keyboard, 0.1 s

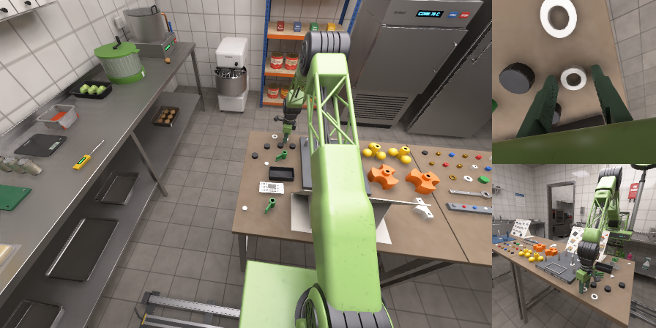R 247 867 928, 0 100 0, 28 0 96, 48. Base. Camera 872, 0 77 64, 100 0 0

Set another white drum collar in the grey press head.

> x38
